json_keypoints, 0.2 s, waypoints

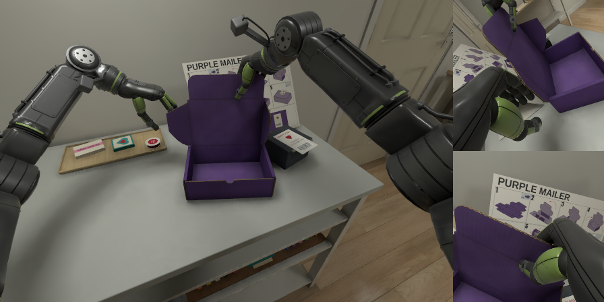R 645 114 229, 1 38 -92, 94 32 14, 0, tips 16 39 123, 21 51 126, 5 50 123, -12 48 121, -26 49 109. L 575 311 154, 4 -26 -96, -45 86 -25, 30, tips 15 -25 124, 20 -69 126, 4 -69 126, -13 -70 122, -28 -72 109. Base. Head 13 37. Camera 106 21 456, 77 18 -61, 22 -97 0
{"right": {"points": [644.2, 68.0, 340.2, 636.1, 110.4, 227.8, 654.8, 116.8, 230.7], "thumb": [16.0, 38.8, 123.2], "index": [21.3, 50.9, 125.6], "middle": [5.0, 50.2, 123.1], "ring": [-11.8, 47.9, 121.3], "little": [-26.2, 48.8, 108.7]}, "left": {"points": [569.1, 342.6, 269.9, 563.4, 332.3, 148.0, 585.6, 289.8, 160.6], "thumb": [15.1, -24.7, 124.4], "index": [20.3, -69.4, 125.8], "middle": [3.5, -69.2, 125.5], "ring": [-12.8, -70.2, 122.0], "little": [-27.7, -72.2, 109.4]}, "base": [0.0, 0.0, 0.000], "head": [0.225, 0.653]}

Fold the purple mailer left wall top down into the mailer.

{"right": {"points": [646.1, 68.5, 330.4, 637.3, 110.3, 217.8, 656.6, 116.7, 220.5], "thumb": [17.7, 67.7, 109.1], "index": [18.7, 29.9, 115.2], "middle": [5.0, 44.7, 120.4], "ring": [-10.8, 41.6, 117.6], "little": [-26.3, 47.8, 108.5]}, "left": {"points": [524.9, 321.5, 257.7, 522.4, 301.5, 136.8, 540.6, 258.7, 153.7], "thumb": [15.1, -24.2, 124.5], "index": [21.0, -69.1, 125.3], "middle": [4.5, -69.2, 125.6], "ring": [-12.8, -70.1, 122.1], "little": [-27.6, -72.0, 109.4]}, "base": [0.0, -0.1, 0.000], "head": [0.241, 0.660]}
